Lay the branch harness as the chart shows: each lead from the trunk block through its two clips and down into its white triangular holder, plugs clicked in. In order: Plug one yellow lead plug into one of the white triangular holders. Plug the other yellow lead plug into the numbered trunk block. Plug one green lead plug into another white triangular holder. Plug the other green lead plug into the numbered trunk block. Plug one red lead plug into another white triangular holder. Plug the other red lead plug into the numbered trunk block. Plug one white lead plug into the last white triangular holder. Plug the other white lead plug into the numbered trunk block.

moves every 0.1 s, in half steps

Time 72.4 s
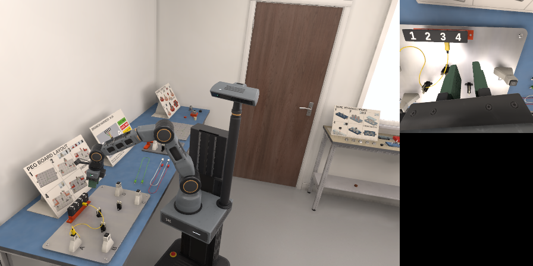C524 R381706542474597504496495600024e472627547

R572462591518454533500
R570472594517454527500
R567484597513454518500
R563494598510454508500
R559504599506454501500
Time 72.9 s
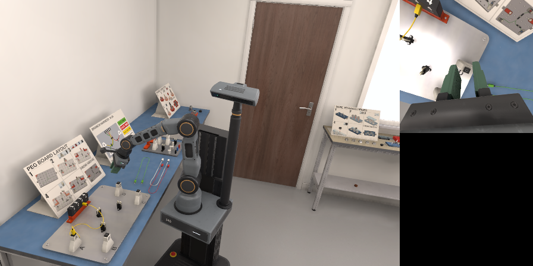C524 R398699565453588501462479590024e498621551

R555514598501454496500
R551522601496452491500
R550530605491450488500
R551536607486448487500
R549540607485446487500
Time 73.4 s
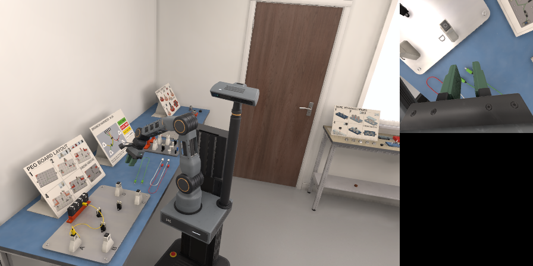C524 R413705591463591480426484565024e492622559

R549542607481446488500
R551544607477446489500
R547554583471444493500
R539568550468442496500
R526570512471450499500
